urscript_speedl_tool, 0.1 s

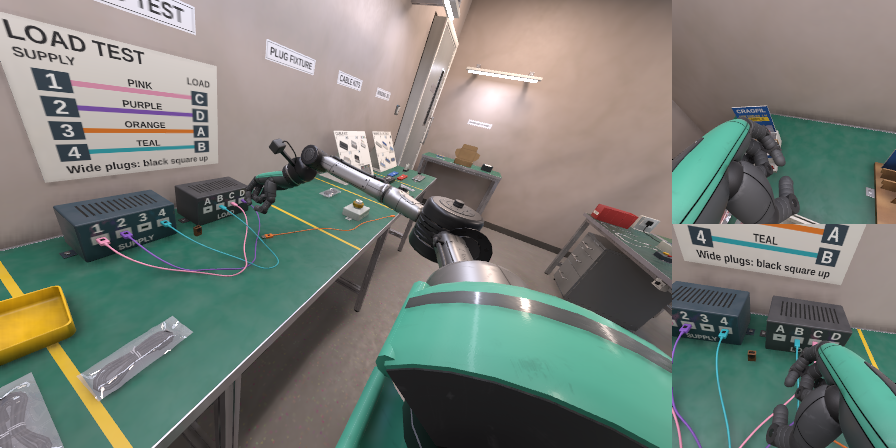R -164 304 581, -32 88 -34, -71 1 70, 12, tips 17 28 106, 17 66 108, 6 43 74, -10 40 66, -22 40 59. L -545 100 -146, -5 91 42, 99 -1 13, 4, tips 17 -33 107, 18 -61 107, 6 -43 74, -10 -40 66, -22 -39 59. Base. Head -59 21. Camera 423, 10 46 88, 98 -21 0

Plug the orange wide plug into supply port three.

speedl(in_tool([-0.184, 0.007, -0.014, -0.07, -0.01, 0.17]), a=5) # right
rq_move(226) # right
set_thumb([0.000, 0.000, 0.000]) # right
set_index([0.000, 0.000, 0.000]) # right
set_middle([0.000, 0.000, 0.000]) # right
set_ring([0.000, 0.000, 0.000]) # right
set_little([0.000, 0.000, 0.000]) # right
speedl(in_tool([0.000, 0.000, 0.000, 0.00, 0.00, 0.00]), a=5) # left
rq_move(243) # left
set_thumb([0.000, 0.000, 0.000]) # left
set_index([0.000, 0.000, 0.000]) # left
set_middle([0.000, 0.000, 0.000]) # left
set_ring([0.000, 0.000, 0.000]) # left
set_little([0.000, 0.000, 0.000]) # left
set_base([0.000, 0.000, 0.00])
set_head([0.00, 0.00])
